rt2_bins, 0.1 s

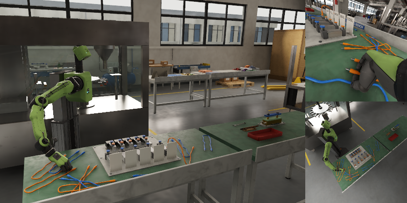R 285 -618 847, 12 35 -93, 94 -34 -1, 9, tips 18 30 106, 18 64 108, 7 44 74, -10 40 66. Base. Camera 1109 -1832 1629, -22 94 -24, 97 23 1

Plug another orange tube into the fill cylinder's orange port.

0 128 128 128 128 128 128 230 128 128 128 128 128 128 128 128 128 128 128 128 128 128 128
